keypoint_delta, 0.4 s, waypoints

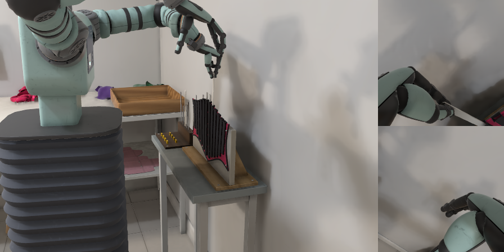R 24 98 927, 0 100 0, 99 0 14, 81, tips 13 -10 103, 18 89 104, 3 90 105. L 86 228 1341, 7 100 6, -92 9 -38, 0, tips 13 -32 105, 14 -42 105, 5 -37 56. Base. Camera 581, 0 29 96, 100 0 0

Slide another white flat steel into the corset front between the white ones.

R500500500500500500500500500t500500500 L500575501499501501499501501t501492497i501506498m500500500 B500500500
